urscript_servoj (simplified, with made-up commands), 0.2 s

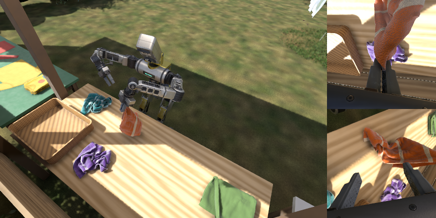R joints 105 76 -77 119 -50 73 -124, 364 -181 1079, 14 69 -71, 9 70 71, 75. L joints 115 29 -86 82 99 -84 39, 539 89 1111, 38 -22 -90, 30 95 -11, 5. Torso joints 334. Base. Camera 1016 651 1936, -58 -31 -75, -53 85 6
right: servoj([1.8281, 1.3185, -1.3492, 2.0701, -0.8705, 1.2660, -2.1625])
right: rq_move(82)
left: servoj([2.0039, 0.5132, -1.5074, 1.4273, 1.7220, -1.4743, 0.6757])
left: rq_move(244)
set_torso([0.334])
set_base([0.000, 0.000, 0.0000])

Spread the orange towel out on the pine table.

right: servoj([1.7741, 1.3626, -1.3506, 2.0754, -0.8211, 1.1946, -2.2492])
left: servoj([2.0454, 0.5222, -1.4648, 1.4099, 1.7534, -1.5200, 0.6706])
left: rq_move(243)
set_base([0.000, 0.000, -0.0002])
